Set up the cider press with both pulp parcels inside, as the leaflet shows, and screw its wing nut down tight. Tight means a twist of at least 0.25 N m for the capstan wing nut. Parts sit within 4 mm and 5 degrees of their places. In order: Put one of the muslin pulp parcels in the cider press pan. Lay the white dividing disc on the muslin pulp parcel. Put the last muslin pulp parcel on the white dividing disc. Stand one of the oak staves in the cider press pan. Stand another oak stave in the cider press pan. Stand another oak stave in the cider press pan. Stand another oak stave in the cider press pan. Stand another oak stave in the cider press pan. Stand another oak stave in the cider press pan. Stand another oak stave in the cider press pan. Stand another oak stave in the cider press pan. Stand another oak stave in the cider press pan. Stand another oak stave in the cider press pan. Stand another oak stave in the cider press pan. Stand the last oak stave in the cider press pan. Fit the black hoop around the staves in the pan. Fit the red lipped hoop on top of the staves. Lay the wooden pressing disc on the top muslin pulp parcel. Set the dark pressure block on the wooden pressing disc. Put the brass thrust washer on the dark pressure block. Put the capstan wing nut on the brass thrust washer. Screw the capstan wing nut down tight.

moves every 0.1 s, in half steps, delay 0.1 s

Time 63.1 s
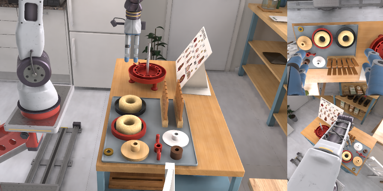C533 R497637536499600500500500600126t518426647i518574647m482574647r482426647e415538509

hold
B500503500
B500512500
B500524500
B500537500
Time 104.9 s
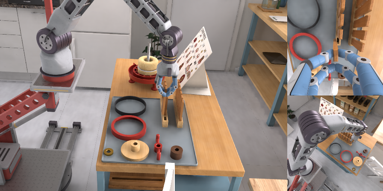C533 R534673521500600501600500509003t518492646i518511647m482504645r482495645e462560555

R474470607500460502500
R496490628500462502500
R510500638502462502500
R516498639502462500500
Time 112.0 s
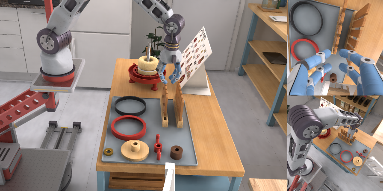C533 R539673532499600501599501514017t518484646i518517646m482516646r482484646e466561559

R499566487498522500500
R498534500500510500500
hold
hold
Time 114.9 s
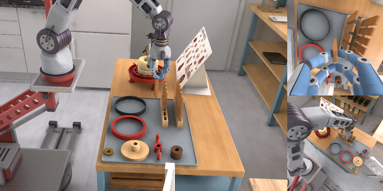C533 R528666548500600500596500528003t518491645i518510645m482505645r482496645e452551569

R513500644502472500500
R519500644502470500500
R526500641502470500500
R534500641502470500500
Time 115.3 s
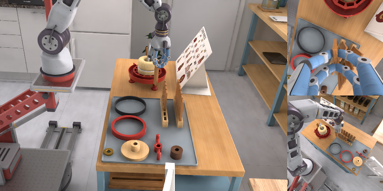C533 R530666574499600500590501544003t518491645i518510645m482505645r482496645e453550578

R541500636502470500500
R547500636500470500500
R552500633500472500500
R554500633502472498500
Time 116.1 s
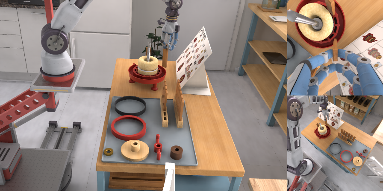C533 R546666629499600500564501577003t518491645i518510645m482505645r482496645e466560602

R436512574500476500500
R432514538500482498500
R446518514502486500500
R469512501502492500500
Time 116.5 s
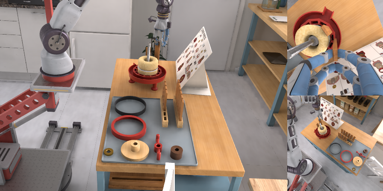C533 R535668642500600499552501585003t518491645i518510645m482505645r482496645e461559609

R488506499
hold
hold
hold
R499506496498502502500
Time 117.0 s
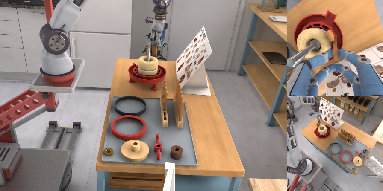C533 R532669642500600500550500587003t518491645i518510645m482505645r482496645e459557609

R497512493
R497516495
R498514498
R500520500
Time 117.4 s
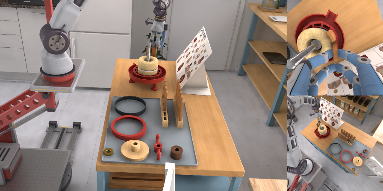C533 R532671641499600499551501586003t518491645i518510645m482505645r482496645e460558609

R500524500
R500528500
R500528500
R500518500
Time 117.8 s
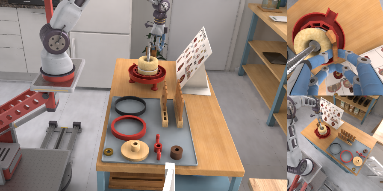C533 R532676641499600499551501586003t518491645i518510645m482505645r482496645e462560610

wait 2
R500500500
hold
Rt500516492i500476487m500477487r500523487
R500498500t500500501i500499500m500499500r500501500
Rt500499500i500501500m500501500r500499500
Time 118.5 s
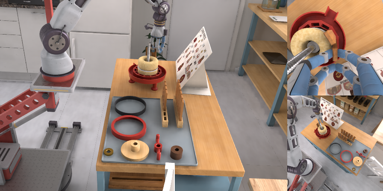C533 R532678641499600499551501586005t518490646i518511646m482506645r482495646e463560610

hold
Rt500500499i500500499m500500499r500500499
Rt500500499
R500482500t500496500i500503500m500503500r500497500
R500452500t500496500i500504500m500503500
R500418492500508500500t500497500i500503500r500498500
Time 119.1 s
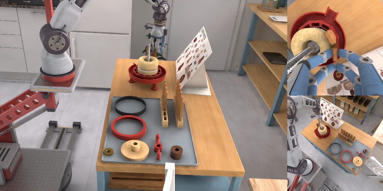C533 R532677641499600499551502586010t518487646i518513646m482508645r482493645e462560610

R500398480500522500500m500505500r500494500
R501404449500534500500i500500501m500505501r500494501
R506430411500540500500t500500501i500500501m500505501r500494501
R509470377500542500500t500499501
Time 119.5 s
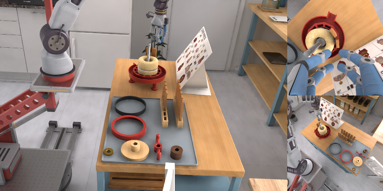C533 R532657634499600499564501577016t518484646i518516646m482514646r482487646e453552602

R510506363500538500500
R509530359500536502500
R511538357498534502500m500501500r500499500
R512538357498534500500
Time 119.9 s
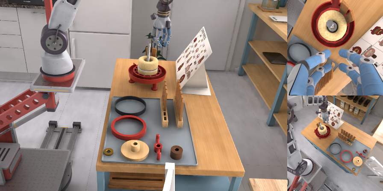C533 R534658610499600500580501560016t518484647i518516647m482515646r482484646e453550593

R510538357498532500500
R510538357500532498500
R510540357500534500500
R510538357498534500500
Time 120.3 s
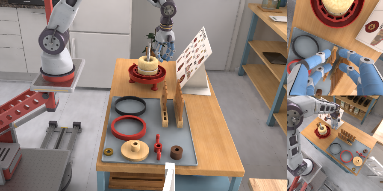C533 R536665582499600500592501540016t518484647i518516647m482516646r482484646e457552582

R512538357498534500500
R511540361498534500500
R508548371498534500500i500501500
R506552401498528500500
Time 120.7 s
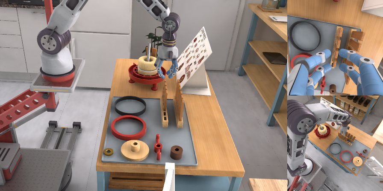C533 R538673553499600501599501516016t518484647i518516647m482516646r482484646e463557570

R502556443498522500500
R501544478500514500500
R499524496
hold
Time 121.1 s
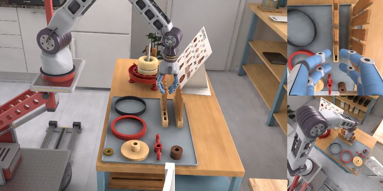C533 R539683539499600501600501500017t518484647i518517647m482516646r482484646e469563562

R500500502498500500500
hold
hold
R500514500
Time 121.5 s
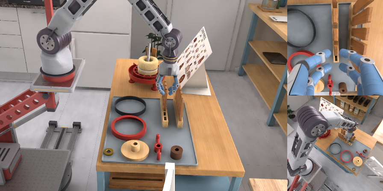C533 R539684539499600500600501499017t518484647i518517647m482516646r482484646e469563562

R502526500t500502500i500498500m500499500r500501500
R502534500t500505500i500495500m500496500r500504500
R500530500t500505500i500495500
R498520500t500505500i500495500m500496500r500505500
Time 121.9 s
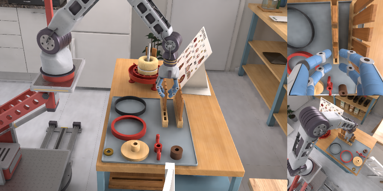C533 R539688539499600500600501499014t518486647i518515647m482515646r482485646e471565561

Rt500505500i500495500m500496500r500505500
R500500500t500500499i500499499m500496500r500505500
Rt500500499m500496500r500505500
Rm500496500r500505500
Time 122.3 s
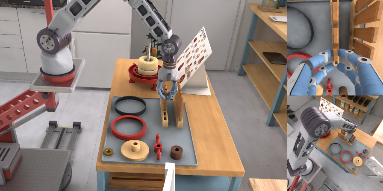C533 R539691539499600500600501499007t518489647i518513648m482510646r482490647e472566561

Rm500496500r500504500
Rm500499500r500501500
R500496500t500513494i500481492m500483491r500518490
R500484500t500524487i500466480m500467478r500533477
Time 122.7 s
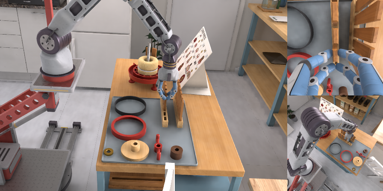C533 R539691539499600500600501499008t518489646i518513646m482508647r482494647e472566561

R500468500t500531479i500457468m500458466r500542465
R500452500r500540467
R496442499t500530480m500460468r500540467
R477426501500494500500
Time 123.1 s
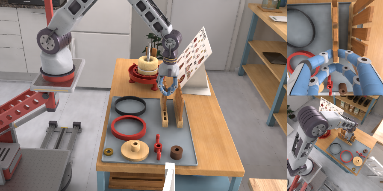C533 R539684539499600500600501499003t518491645i518510645m482505645r482496645e469563562

R457418507500488500500t500529481
R443424534500484500500
R446444568500484500500
R466468607502482500500
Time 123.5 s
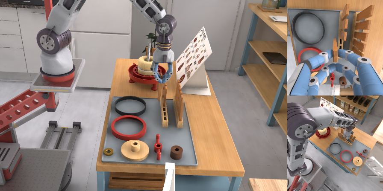C533 R530669543500600500600500507003t518491645i518510645m482505645r482496645e458554565

R489486631502482502500
R505498643500482502500
R511500644500484500500
R523500643502484500500
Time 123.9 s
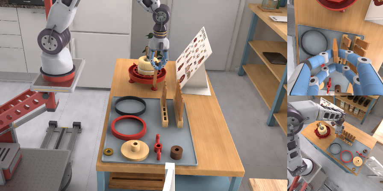C533 R528666573499600499598501521003t518491645i518510645m482505645r482496645e451549579

R539498638502484500500
R554500633502482500500
R566500627502482500500
R572500625502484500500
